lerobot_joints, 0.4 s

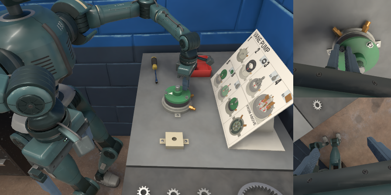R joints -25 128 31 116 -59 76 -139, 385 -287 245, 0 0 -100, 0 -100 0, 110. L joints 91 48 -101 88 91 -79 -145, 511 267 78, 0 -1 -100, -9 -100 1, 14. Torso joints 427. Base. Camera 639 -440 636, -31 69 -66, 93 37 -6
{"right_j1.pos": -25.4, "right_j2.pos": 128.3, "right_j3.pos": 31.3, "right_j4.pos": 115.9, "right_j5.pos": -58.7, "right_j6.pos": 75.9, "right_j7.pos": -139.3, "right_grip.pos": 100, "left_j1.pos": 90.6, "left_j2.pos": 47.8, "left_j3.pos": -101.0, "left_j4.pos": 88.3, "left_j5.pos": 91.1, "left_j6.pos": -78.9, "left_j7.pos": -145.0, "left_grip.pos": 13, "t1.pos": 427.0, "forward.pos": 0.0, "left.pos": 0.0, "turn_left.pos": 0.0}

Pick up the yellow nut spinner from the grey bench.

{"right_j1.pos": -25.4, "right_j2.pos": 128.3, "right_j3.pos": 31.3, "right_j4.pos": 115.9, "right_j5.pos": -58.7, "right_j6.pos": 75.9, "right_j7.pos": -139.3, "right_grip.pos": 100, "left_j1.pos": 91.1, "left_j2.pos": 48.0, "left_j3.pos": -100.7, "left_j4.pos": 88.7, "left_j5.pos": 91.2, "left_j6.pos": -79.6, "left_j7.pos": -144.8, "left_grip.pos": 22, "t1.pos": 427.0, "forward.pos": 0.0, "left.pos": 0.0, "turn_left.pos": 0.0}
